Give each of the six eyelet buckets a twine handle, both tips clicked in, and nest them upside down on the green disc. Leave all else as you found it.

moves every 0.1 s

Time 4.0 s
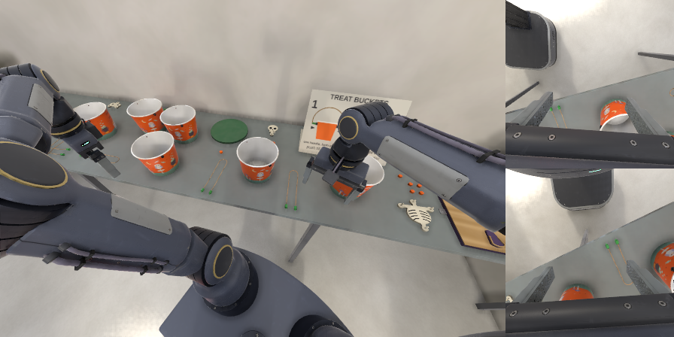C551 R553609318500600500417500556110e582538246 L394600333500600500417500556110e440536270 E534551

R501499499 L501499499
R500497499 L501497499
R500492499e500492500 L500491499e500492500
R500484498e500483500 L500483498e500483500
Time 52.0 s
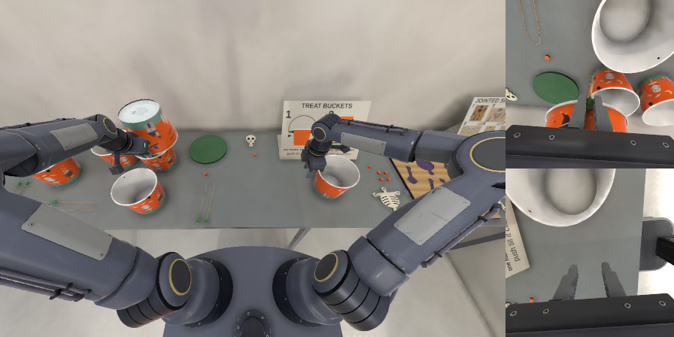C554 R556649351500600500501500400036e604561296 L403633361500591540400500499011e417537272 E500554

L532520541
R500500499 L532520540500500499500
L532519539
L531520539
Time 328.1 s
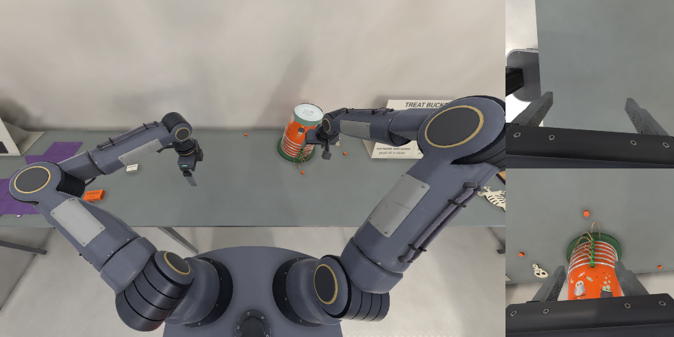C554 R566644382500592540400499501081e580545296 L445648351500600500500500600110e385589301 E500554

R500498498499500500536
hold
hold
hold
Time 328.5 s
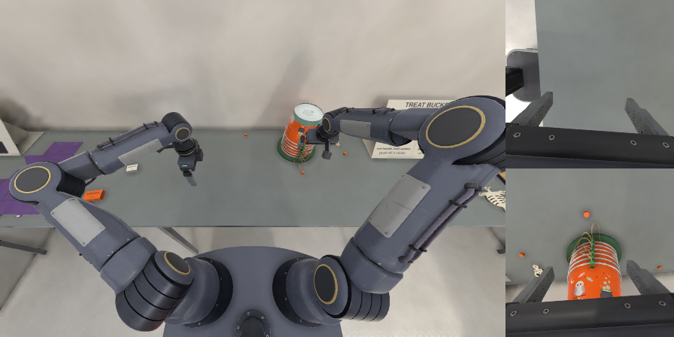C554 R566644382500592539400500501110e580545295 L445648351500600500500500600110e385589301 E500554

hold
hold
hold
hold
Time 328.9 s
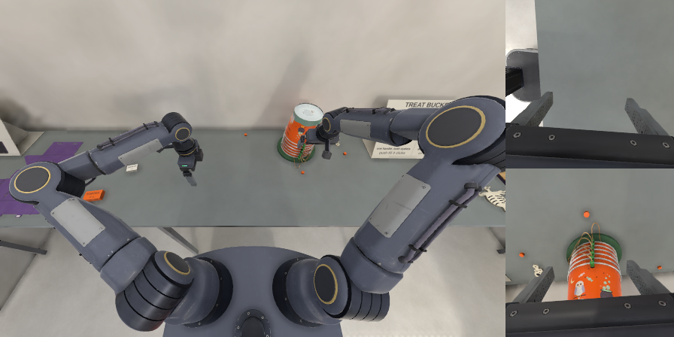C554 R566644382500592539400500501110e580545295 L445648351500600500500500600110e385589300 E500554

hold
hold
hold
hold
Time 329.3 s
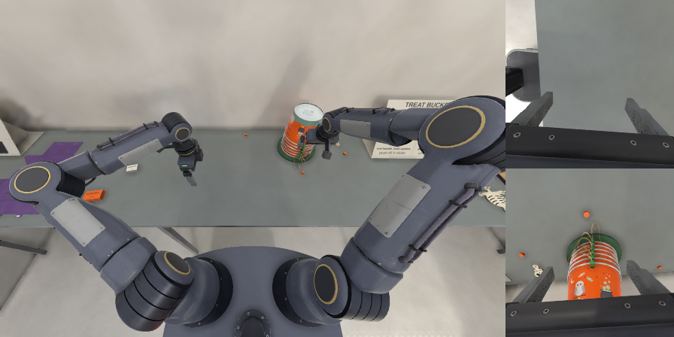C554 R566644382500592539400500501110e580545295 L445648351500600500500500600110e385589300 E500554

done
